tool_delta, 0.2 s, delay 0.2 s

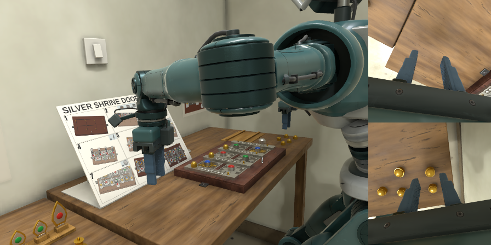R 466 300 1241, 0 100 0, 60 0 80, 35. L -77 245 591, 0 100 0, 29 0 96, 40. Base. Camera 359, -1 21 98, 100 5 0

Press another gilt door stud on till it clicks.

R499501535500500499500 L500500500 B500500500
